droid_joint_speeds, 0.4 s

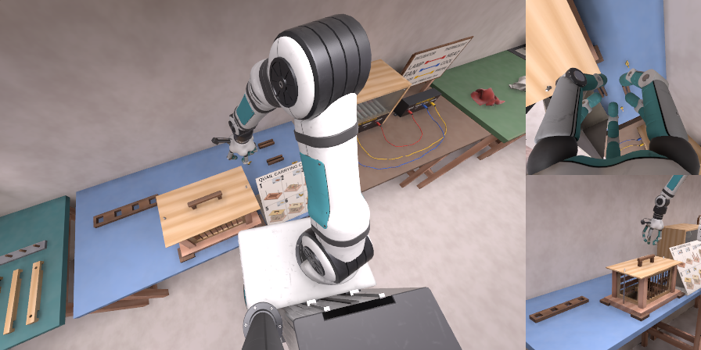R joints -20 24 122 -2 19 83, 533 165 289, 24 7 -97, 47 -88 5, 42, tips 0 -29 147, 27 -9 147, 17 23 147, -17 23 147, -27 -9 147. Torso joints 893. Base. Camera 6 174 1004, 49 -10 -87, -19 -98 0

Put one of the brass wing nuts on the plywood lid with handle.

[0.43, 0.29, -0.19, 0.06, -0.12, 0.64, 0.73, 0.000, 0.000, 0.000, 0.000, 0.000, 0.000, 0.000, 0.000, 0.000, 0.000, 0.000, 0.000, 0.000, 0.000, 0.000, 0.000, 0.000, 0.000, 0.000]
